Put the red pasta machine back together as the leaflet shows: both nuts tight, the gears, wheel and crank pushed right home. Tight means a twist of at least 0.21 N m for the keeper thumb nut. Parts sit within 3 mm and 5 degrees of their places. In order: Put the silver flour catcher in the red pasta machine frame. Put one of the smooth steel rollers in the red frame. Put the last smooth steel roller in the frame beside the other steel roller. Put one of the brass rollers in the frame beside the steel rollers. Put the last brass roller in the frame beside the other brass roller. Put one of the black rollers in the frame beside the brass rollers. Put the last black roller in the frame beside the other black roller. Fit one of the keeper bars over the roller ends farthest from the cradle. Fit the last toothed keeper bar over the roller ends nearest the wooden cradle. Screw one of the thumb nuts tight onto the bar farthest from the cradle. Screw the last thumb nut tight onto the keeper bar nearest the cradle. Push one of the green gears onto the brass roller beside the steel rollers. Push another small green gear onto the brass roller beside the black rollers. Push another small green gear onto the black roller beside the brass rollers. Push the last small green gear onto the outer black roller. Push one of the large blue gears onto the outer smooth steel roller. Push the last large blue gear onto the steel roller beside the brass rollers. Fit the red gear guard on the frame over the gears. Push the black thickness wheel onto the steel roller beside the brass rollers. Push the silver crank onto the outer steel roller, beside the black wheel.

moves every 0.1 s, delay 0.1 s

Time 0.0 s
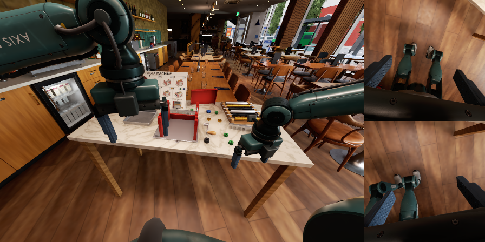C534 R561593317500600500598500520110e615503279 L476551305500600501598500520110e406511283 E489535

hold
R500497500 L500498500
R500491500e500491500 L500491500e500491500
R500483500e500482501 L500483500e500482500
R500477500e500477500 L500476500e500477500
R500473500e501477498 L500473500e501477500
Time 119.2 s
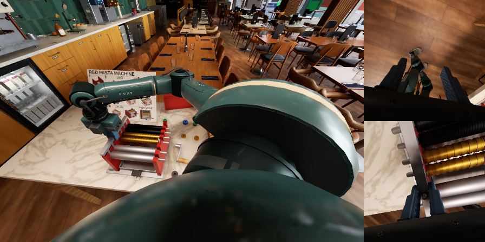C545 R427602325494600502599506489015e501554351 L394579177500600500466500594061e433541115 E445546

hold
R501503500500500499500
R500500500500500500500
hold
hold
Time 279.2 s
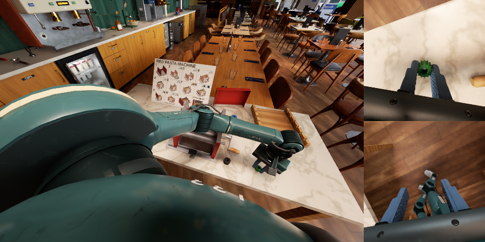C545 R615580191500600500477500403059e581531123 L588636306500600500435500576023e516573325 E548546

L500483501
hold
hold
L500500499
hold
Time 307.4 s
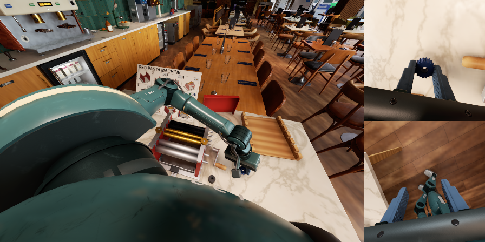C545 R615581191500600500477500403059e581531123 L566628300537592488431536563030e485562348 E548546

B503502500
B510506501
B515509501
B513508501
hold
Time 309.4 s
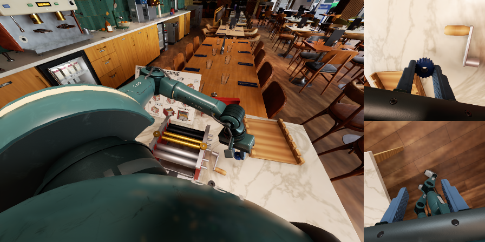C545 R615581191500600500477500403059e581531123 L558612311537592489431536563030e472552353 E548546

L476457530499500500500e463475501
L472459530499500498500
L467463529498499497500
L460469527496498495500
L456475524496498493500
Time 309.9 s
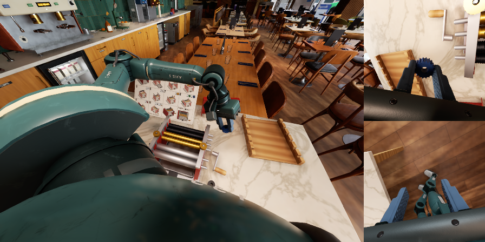C545 R615581191500600500477500403059e581531123 L545592327539591488431538562030e448541352 E548546

L452481522495497491500
L449486519494497490500
L447491517494497489500
L447495515494497489500
L446500513494497489500e455497448
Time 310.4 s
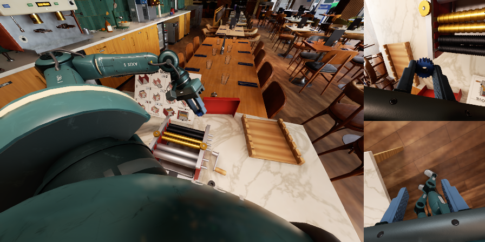C545 R615581191500600500477500403059e581531123 L517580339555582482436555553030e414536333 E548546

L445505511493497489500
L446510508492497488500
L447515504492497487500
Re500500500 L450521498491497485500e484512460
L454526492489497484500e488519465
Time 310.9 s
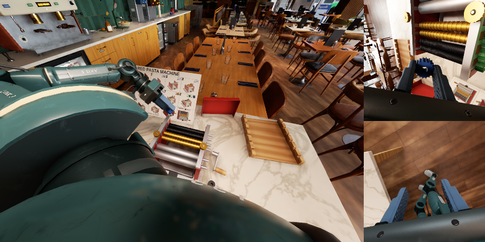C545 R615581191500600500477500403059e581531123 L491583344570567476445573542030e395536306 E548546

L459530485487497482500
L464534479486498481500
L469536475486498480500
L473536473486498480500e502531489
L478532475487498483500e504532492
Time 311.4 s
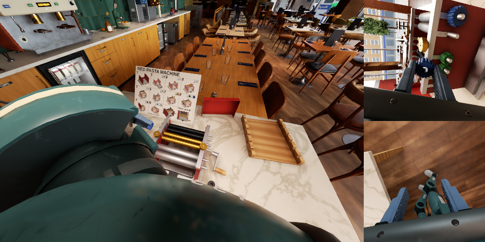C545 R615581191500600500477500403059e581531123 L467600335591528469476596517030e392548293 E548546

L482526479489499486500e506534488
L490519484492499490500e509538481
L502512488495500494500e509532480
L507505492e506519488
L505501497e502506495
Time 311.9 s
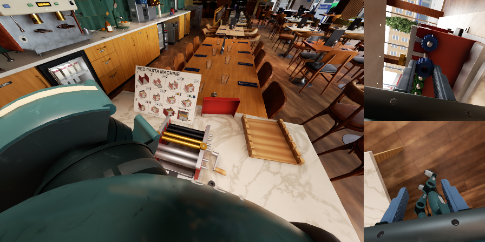C545 R615581191500600500477500403059e581531123 L460612325595500469499600498030e396567285 E548546

Le500500499
hold
hold
L501500501
L503500502501499500500
L504500501
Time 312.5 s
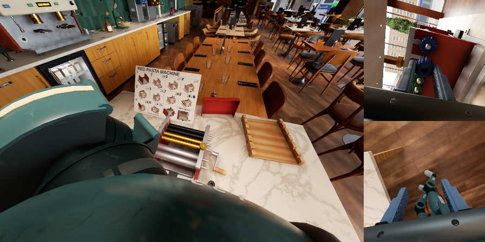C545 R615581191500600500477500403059e581531123 L461613325595500468499600498030e396568284 E548546

L505500499
L505500498
L505500499
L505500499
L506500498e501504497
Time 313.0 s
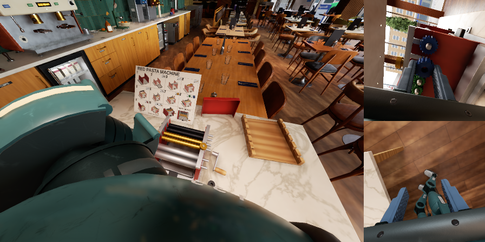C545 R615581191500600500477500403059e581531123 L464613325595500469499600499030e396568283 E548546

L506501498e502505496
L505500499e502505497
L505500500e502505498
L506500500e501504498
L506501499e501503498
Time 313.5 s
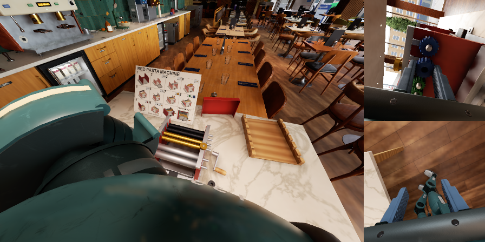C545 R615581191500600500477500403059e581531123 L467612324595500469499600499030e397571282 E548546

L506501499e502503497
L506501499e502504497
L506501499e502504497
L506501499e502504497
L507501499e502504497
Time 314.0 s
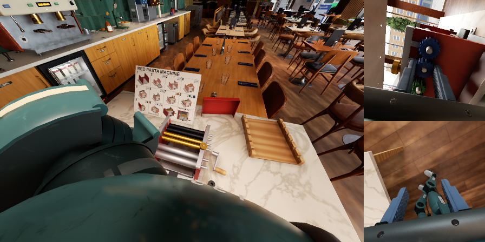C545 R615581191500600500477500403059e581531123 L470612323595500469500600499030e398572280 E548546

L507501499e502505497
L505501499e501503498
Le501502499
L501500500
R501501500
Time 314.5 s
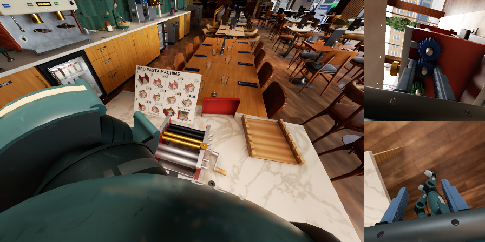C545 R615580191500600500477500403059e581531123 L471612323595500469500600499030e399574279 E548546

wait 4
L500500500
hold
hold
hold
L500500500500500500511
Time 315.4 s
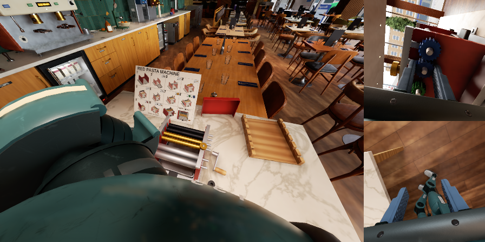C545 R615581191500600500477500403059e581531123 L471612323595500469499600499030e398574279 E548546

hold
hold
hold
L496500501
L487500505e496491508
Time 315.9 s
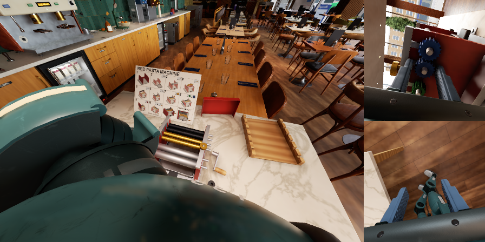C545 R615581191500600500477500403059e581531123 L471612323595500469499600499041e399574279 E548546

L479499509500500501500e493485513
L475496511499500503500
L480487514496499507500
L497472517491497514500
L515461519487496521500
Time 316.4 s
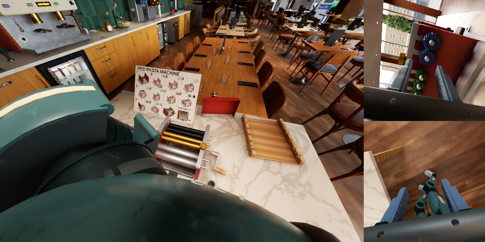C545 R615580191500600500477500403059e581531123 L462611327595503470496600498041e395566283 E548546

L525457521484495524500e490451513
L530460524484494525503e496455521
L535468528484491526500e501458529
Re500500500 L540478531484489527500e508463540
L543489534485487526500e515471548
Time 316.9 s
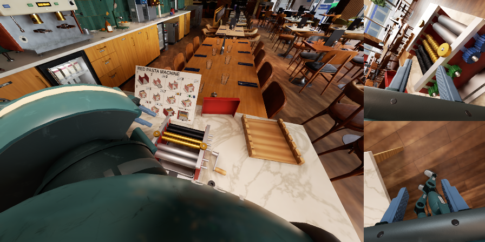C545 R615581191500600500477500403059e581531123 L474590340588540474454583468044e391541293 E548546

L545497536486486525500e523480555
L545502537488485524500e528489555
L545503537489484523500e533500554
L544503537490482523500e539510552
L544503538492481523503
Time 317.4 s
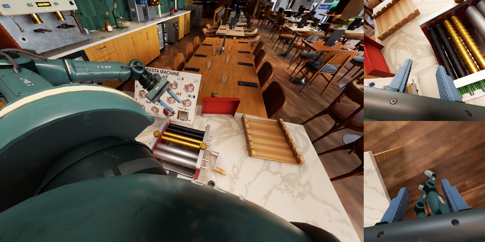C545 R615581191500600500477500403059e581531123 L495588356570569480436548441044e405532322 E548546

L543503538493481523500
L543502538494480522500
L542503538496479522500
L542504537498478522500
L542505537499478522500
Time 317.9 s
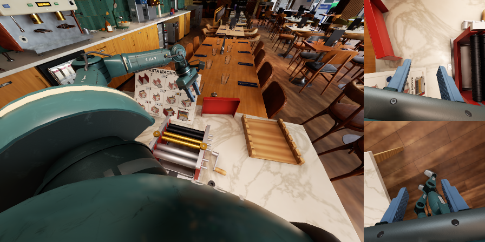C545 R615581191500600500477500403059e581531123 L519590376543590489448514416047e435542347 E548546

L539507536499478521500
L534507533501480519500
L529507528502482517500
L521506522503486513500
L514504516503490509500
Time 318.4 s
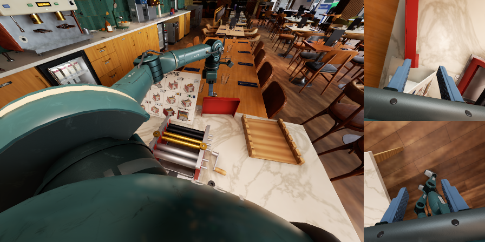C545 R615581191500600500477500403059e581531123 L542594396508600497485499401047e477543353 E548546

L505501510502494505500
hold
hold
hold
hold
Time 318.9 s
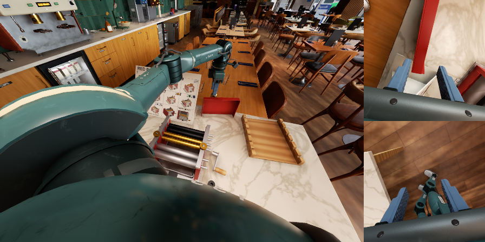C545 R615581191500600500477500403059e581531123 L546596400500600500495500400047e490541351 E548546

hold
L500507503
L500515506
L500520506
L500521505500499500497
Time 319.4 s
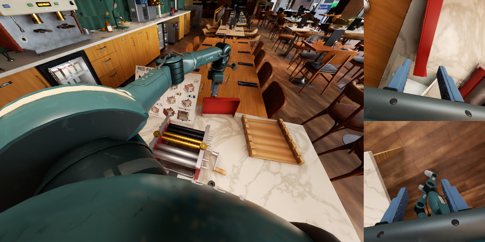C545 R615581191500600500477500403059e581531123 L546599402500600500494500400047e492542350 E548546

L500521503
L500519501
L500517500
L500514500
L500508500
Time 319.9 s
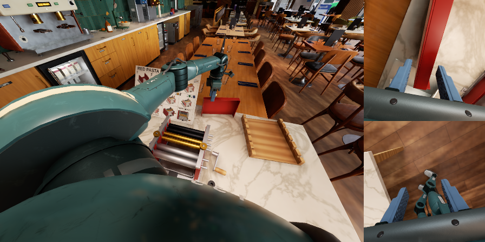C545 R615581191500600500477500403059e581531123 L546610403500600500495500400044e495547348 E548546

hold
hold
L500500500500500500460
L500500501500500500460
L500500500500500500460
L500500500500500500467
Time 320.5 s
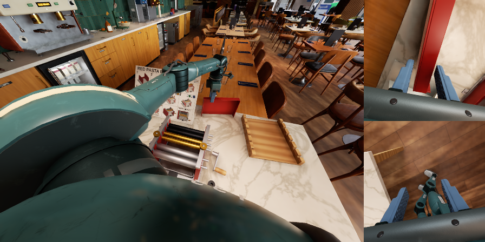C545 R615581191500600500477500403059e581531123 L546611403500600500495500400034e496548348 E548546

L500500500
hold
L500498500
L500489500
L500477500500502500500
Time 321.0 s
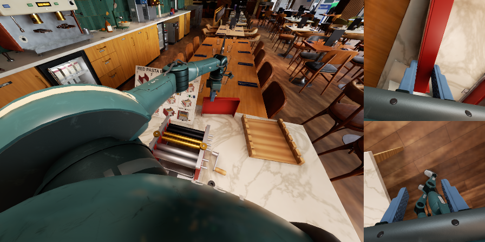C545 R615581191500600500477500403059e581531123 L546611403499600500495500400026e496548348 E548546

L500468498500509499500
L499464495500519499500
L498464492500532499500
L497465490500542499500
L497466489500546499500
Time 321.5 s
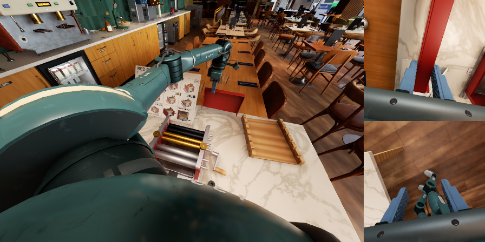C545 R615581191500600500477500403059e581531123 L546594400499600500459500409026e491541350 E548546

L497466488500546499500
L497466488500546499500
L497466489500547499500
L497467489499547499500
L497467488499547499500
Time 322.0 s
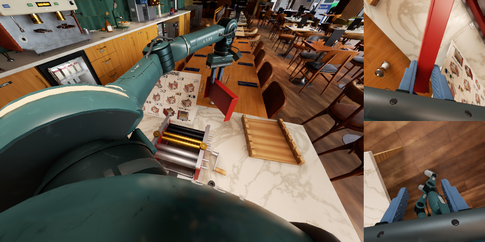C545 R615581191500600500477500403059e581531123 L544576394499600500404499474026e484534352 E548546

L497466488500547499500
L497466489500547499500
L497466489499547499500e497482498
L497467488499547500500e495479496
L496470485500547500500e493477497
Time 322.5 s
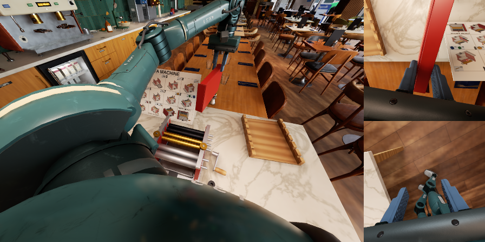C545 R615581191500600500477500403059e581531123 L542558388499600500419499558026e481526352 E548546

L495475482500547499500e487478497
L493485476499547499500e480484498
L490494470499547500500e479494501
L489498466499547501500e478495500
L490499465499547501500e479495499
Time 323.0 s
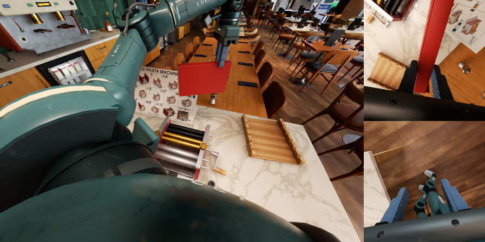C545 R615581191500600500477500403059e581531123 L538550375500600501494499600026e472517351 E548546

L490499465499547501500
L490499466499546501500
L491500470499542500500
L492500474499538500500
L494499480499529501500
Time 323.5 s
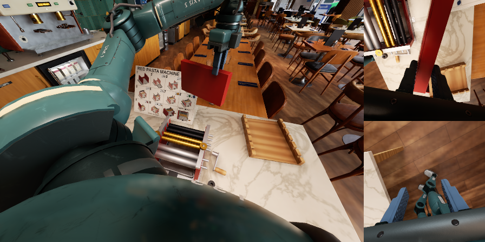C545 R615581191500600500477500403059e581531123 L533550358500600500571500570026e463517351 E548546

L496499487500519501500
L498499493500509501500
hold
hold
hold
L500499500501500500500 B499500503
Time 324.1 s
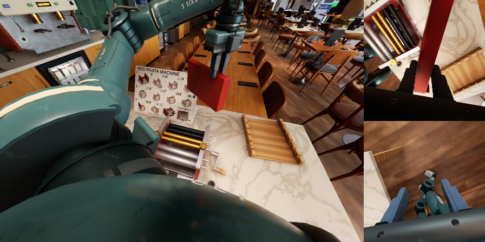C545 R615581191500600500477500403059e581531123 L532550353499600499586501551026e461518351 E548546

B497499513
B494498528
B491497543
B488496554
B486495563
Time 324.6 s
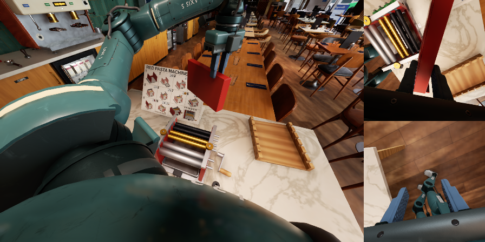C545 R615581191500600500477500403059e581531123 L532550353499600500586501551026e461518351 E548546

B485495570
B485494573
B485494572
B485495569
L501499499501500501500 B486496563
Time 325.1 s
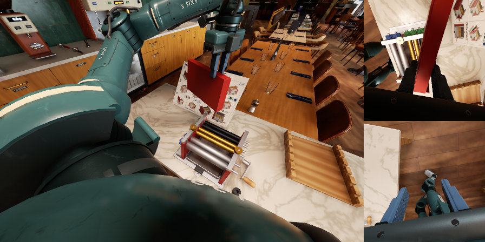C545 R615581191500600500477500403059e581531123 L532550353499600500586501551026e461518351 E548546

L500499500 B488496553
B491497541
B495498527
B498499512
hold
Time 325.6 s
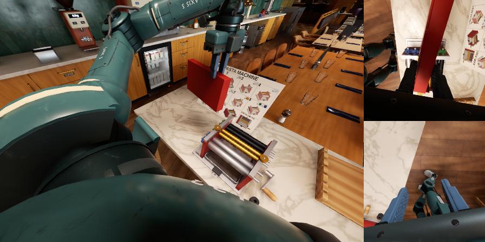C545 R615581191500600500477500403059e581532123 L532550353499600500586501551026e461518352 E548546

hold
hold
hold
L492501493501507500500e491499499
L483504484500515500500e480497497
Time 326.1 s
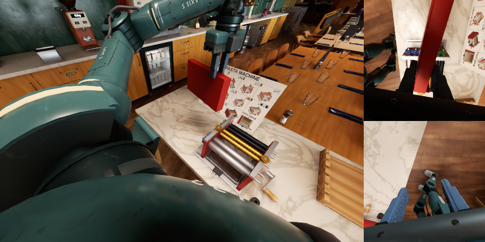C545 R615581191500600500477500403059e581531123 L532550353499600500586501551026e461518351 E548546

L473508475500523500500
L467513470500530501500
L471528472500536501500
L478542478499538501500
L487552486499539501500
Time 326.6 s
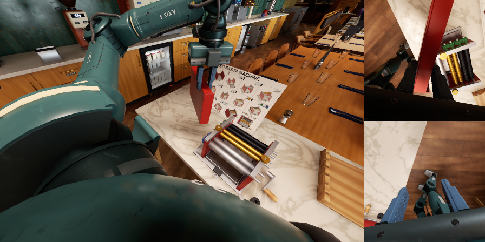C545 R615581191500600500477500403059e581531123 L519557340499600501600501506026e448522350 E548546

L496554493500539501500e489516500
L509552504500538501500
L519548512500535500500
L523543510500527500500
L520536503501518500500
